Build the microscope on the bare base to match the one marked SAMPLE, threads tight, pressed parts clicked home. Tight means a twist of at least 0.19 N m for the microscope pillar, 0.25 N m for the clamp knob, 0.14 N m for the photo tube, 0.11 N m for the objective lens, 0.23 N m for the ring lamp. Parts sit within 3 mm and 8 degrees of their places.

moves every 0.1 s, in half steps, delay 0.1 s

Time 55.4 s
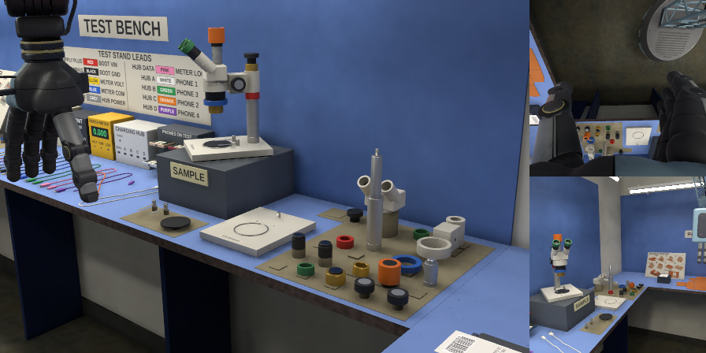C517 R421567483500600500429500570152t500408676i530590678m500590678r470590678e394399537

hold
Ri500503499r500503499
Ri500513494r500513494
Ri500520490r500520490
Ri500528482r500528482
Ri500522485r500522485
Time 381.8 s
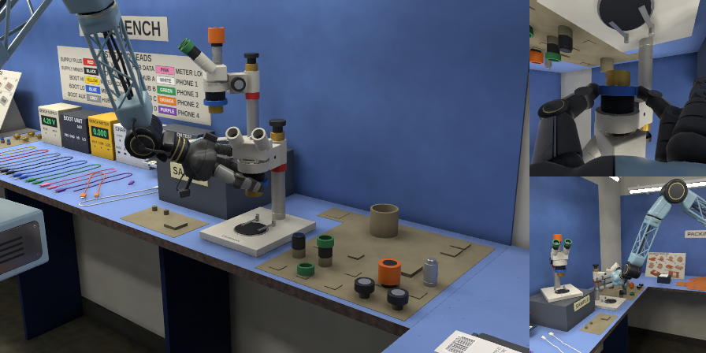C517 R490612615584547527470499595059t500458675i530619662m500540678r470619662e408474552

R502500492500456500500i500492506m500481496r500492506
R502500492500456500500i500492505r500492505
R501500494500462500500i500492505r500492505
R501500494500470502500i500492505r500492505
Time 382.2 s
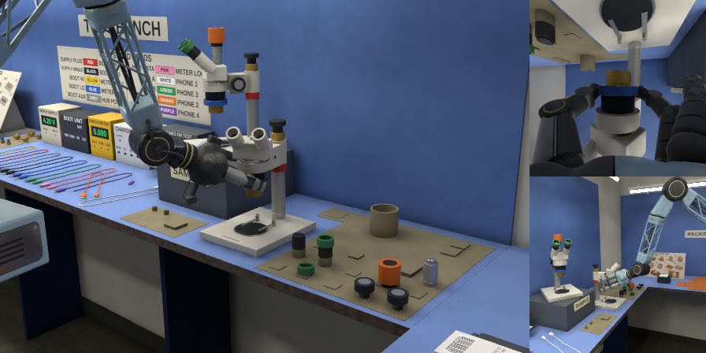C517 R491612614574547548446500584059t500459675i530611668m500540678r470611668e414471548

R499500496500482502500i500492505r500492505
R499500498500490500500i500492505m500480496r500492505
R497500497500496500500
hold
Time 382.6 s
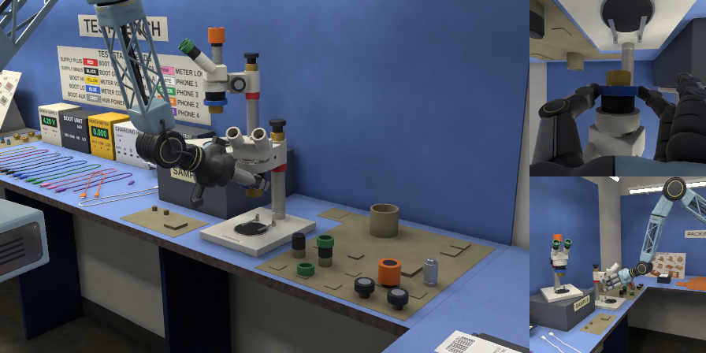C517 R491612614567547558435499576059t500459675i530601674m500541678r470601674e420470545

hold
R499500496500482500500
R501500494500466500500
R504500493500470500500
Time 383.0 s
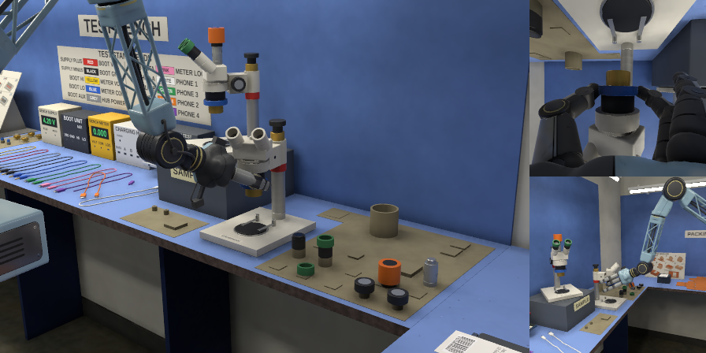C517 R491612614564547560432500573058t500459676i530598675m500540678r470598676e422470544

R501500494500484500500e534498482
hold
hold
R499500496500482500500
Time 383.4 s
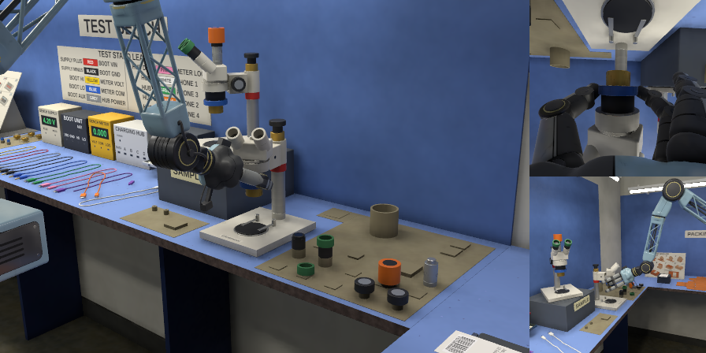C517 R491612614555547569422500563058t500459676i530598675m500540678r470598676e429469540

R501500496500466500500
R504500493500470500500
R501500494500484500500
hold
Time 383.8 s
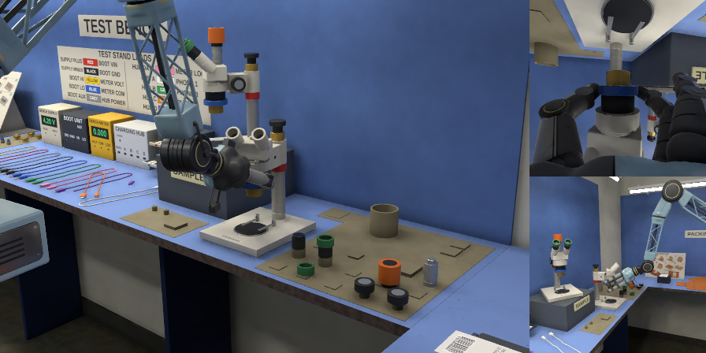C517 R492612614544547576414500551058t500459676i530598675m500540679r470598676e436469535

hold
R501500496500480500500
R503500497498464500500
R504502493500470500500
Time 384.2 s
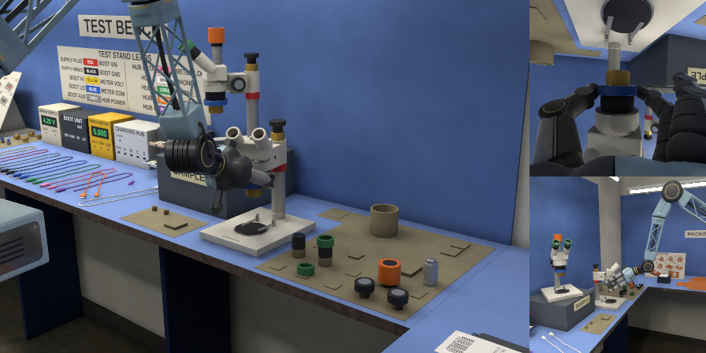C517 R491612614540547579411500545058t500458676i530598675m500540679r470598676e439469534

R501500494500486502500
hold
hold
R500502498500482500500m500482495r500501499e532506479
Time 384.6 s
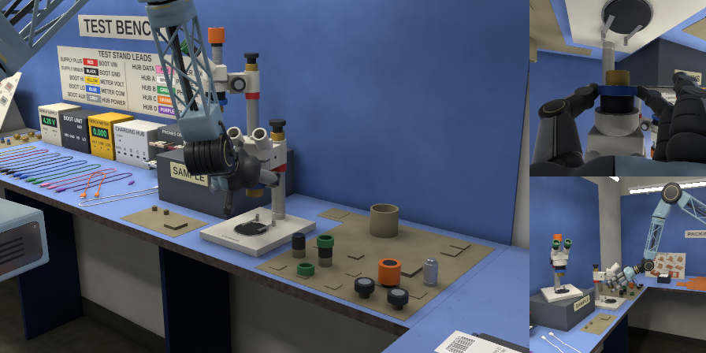C517 R492612614529547583406499533058t500458676i530598675m500539679r470598676e445469530

R501500496500466500500
R503502495500468500500
R501502496r500498501
R496500499
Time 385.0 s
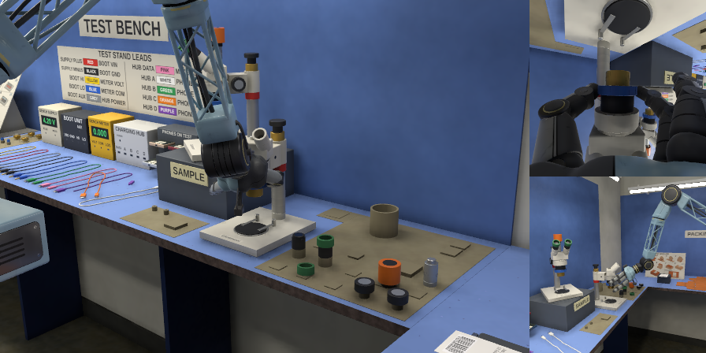C517 R492612613516547587402499518058t500458676i530598675m500539678r470599675e452471525

hold
R499500498500496500500
R498500500500484500500
R502500499500468500500
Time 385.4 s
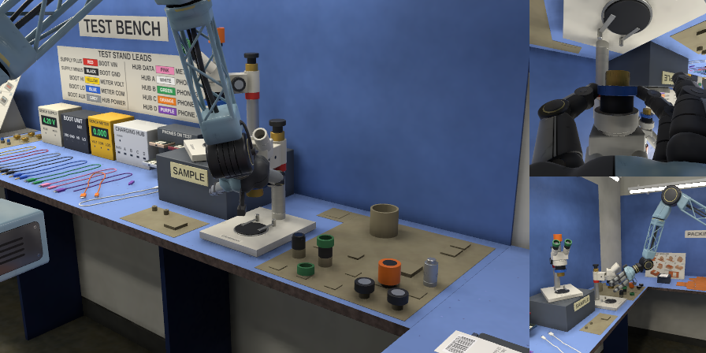C517 R492612614514547587401500516058t500458676i530598675m500539678r470597676e453471525

R502500499500466500500e525516490
hold
hold
hold
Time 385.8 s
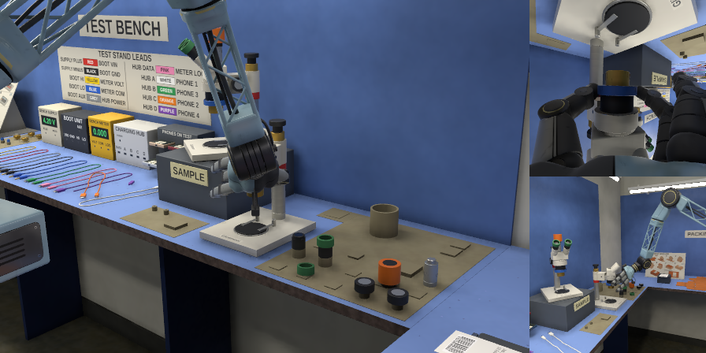C517 R493612614499547588400500499058t500458675i530598675m500539678r470596676e457473523

Rt500512498m500484496
Rt500506499m500492498
Rt500499500m500499500
Rm500501500
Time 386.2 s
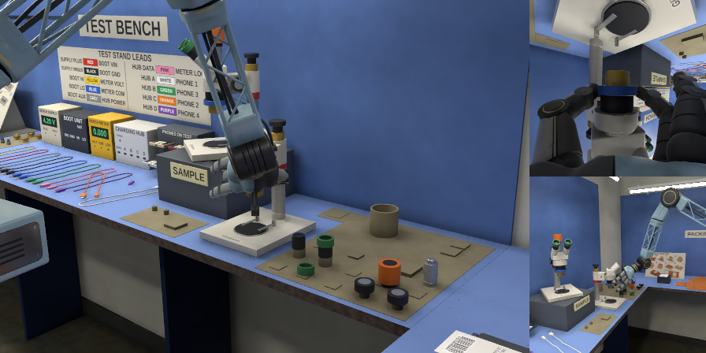C517 R492612614499547588400500499060t500456675i530598675m500539678r470596676e457473523

Rm500501500
Rt500499500m500501500
Rm500502500
Rt500495500i500503498m500506500r500504498
R500500500t500495500i500514491m500506500r500516491
Rt500495500i500520487m500505500r500517490
Rt500498500i500519487r500516490
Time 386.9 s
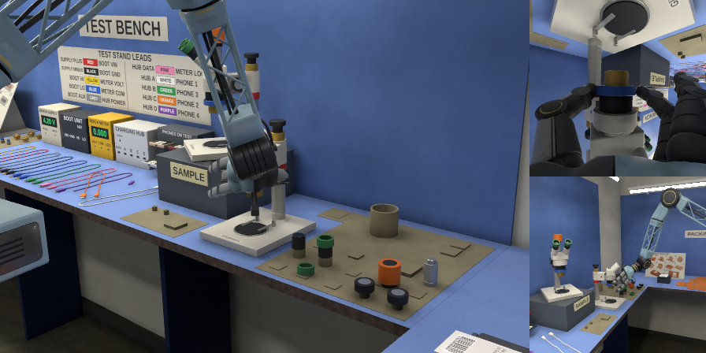C517 R492612614498547588400500498069t500452676i530602673m500544678r470601674e457473523

R500504500500510500500t500501500i500513490r500512491
R496508501500528500500i500508494r500510492
R491514502500540500500i500505496
R491514502500546500500
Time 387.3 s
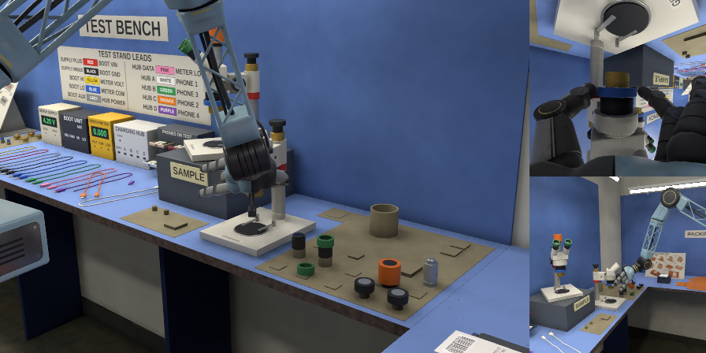C517 R492613614505547588400499506072t500451676i530621660m500546678r470618663e455473524

R496516501500546500500i500501499r500505496
R496514501500546500500
R494514500500546500500
R493514502500548500500i500502498
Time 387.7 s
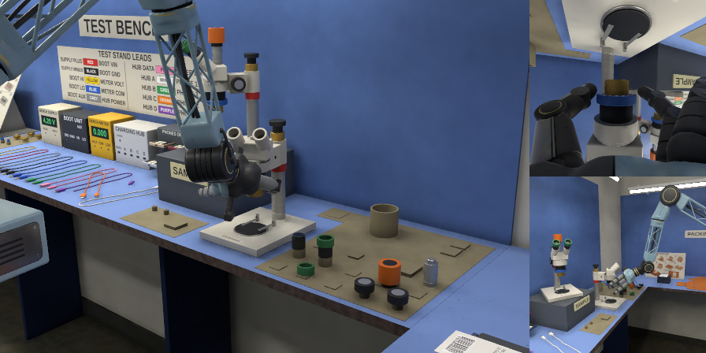C517 R492616614531547582407499536072t500451676i530623658m500546678r470623659e445472532

R493512502500548500500
R493506504500548500500
R495500503499536498500t500504500m500496500
R498498501499520498500t500507500m500493500
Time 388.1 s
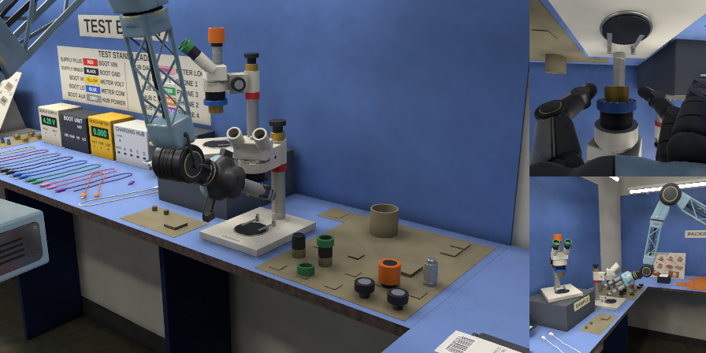C517 R491618614555547569422498563072t500451676i530622659m500546678r470624657e432474542

Rt500510500m500489500
R502500499500502500500t500512500m500488500
Rt500512500m500488500
R498500500t500512500m500488500
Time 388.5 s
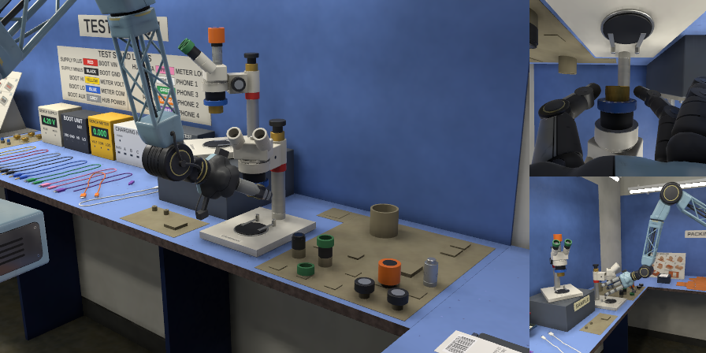C517 R491618614561547564428499569054t500460676i530622659m500537678r470625657e427474545

Rt500506500m500495500
Rt500501500m500499500
Rt500505498i500501499m500490497r500498502
Rt500511497i500497502m500481494r500494505
Rt500516495i500493506m500476491r500493506
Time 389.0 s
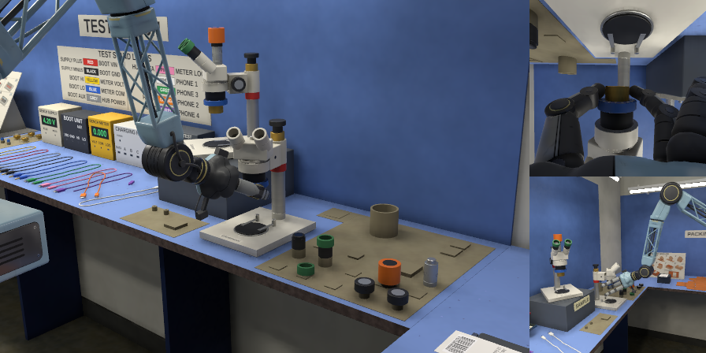C517 R491618614561547564428499569039t500467676i530622659m500529678r470624657e427474545

Ri500492506r500492506
Rt500516495i500494504m500476491r500492506
Ri500495504m500477492r500492506
Ri500493504r500492505
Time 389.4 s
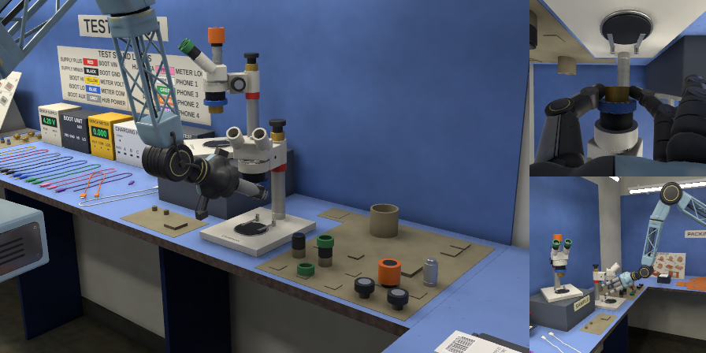C517 R491618614561547564428499569036t500468675i530612667m500527678r470615665e427474545

Ri500493505r500492505
Ri500495503r500492505
Ri500496502r500492505
Ri500500499r500492504
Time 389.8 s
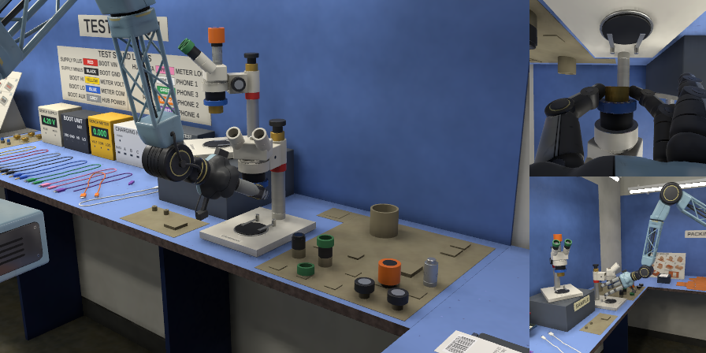C517 R491618614561547564428499569036t500468675i530606672m500527678r470606671e427474545

Ri500498501r500495502
R499498498i500496502r500497501
Ri500494503r500496501
hold
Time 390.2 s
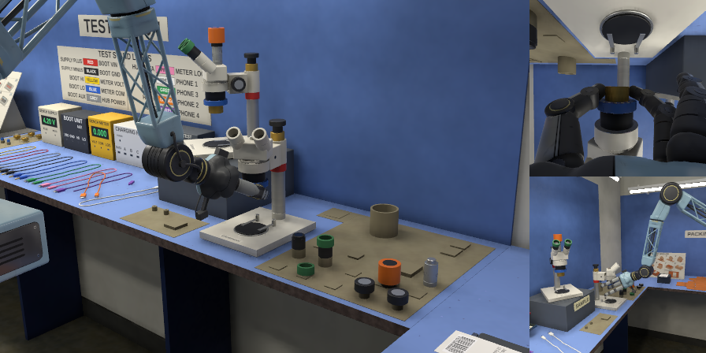C517 R491618614561547564428499569036t500468675i530603673m500527678r470598675e427474545

hold
R501498496500482500500i500497501r500499501
R503498495500466500500
R503498495500470500500i500497501
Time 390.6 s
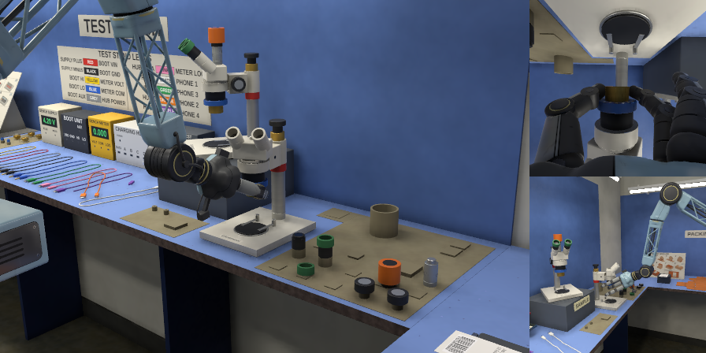C517 R491618614556547568423499564036t500469675i530597675m500528678r470595676e429474544

hold
hold
hold
hold
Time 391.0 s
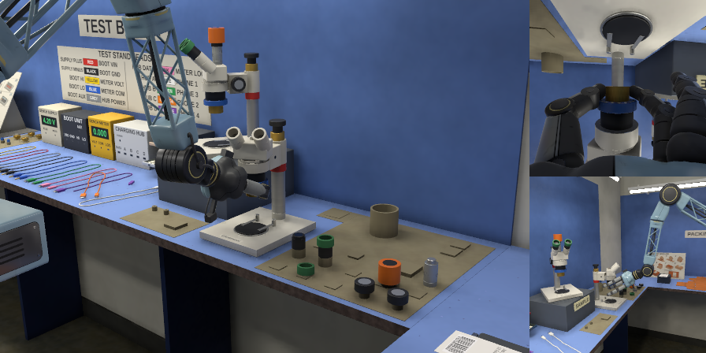C517 R491618613550547573418499557036t500469675i530595676m500528678r470594677e435474540

R500498498499478498500t500514496m500475491
R503498497499462498500
R505500495500468500500
hold
